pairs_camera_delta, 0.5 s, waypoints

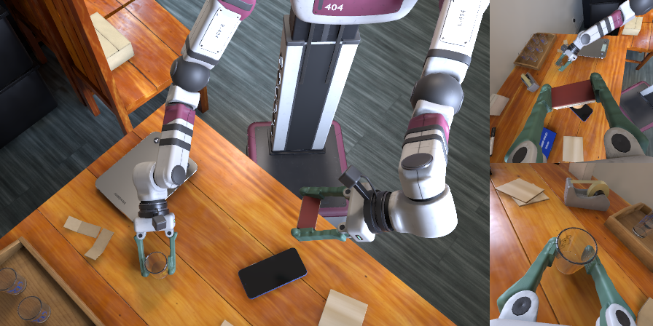R -196 239 1045, 7 100 2, -100 8 -6, 41. L 107 88 805, -80 9 60, 24 -86 45, 63. Camera 1841, 1 -46 -89

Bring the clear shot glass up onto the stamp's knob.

R: position x=+64 y=-52 z=-89 rotation rx=+0.1 ry=-9.4 rz=-18.7 grip=-9 | L: position x=+0 y=-1 z=+0 grip=-9
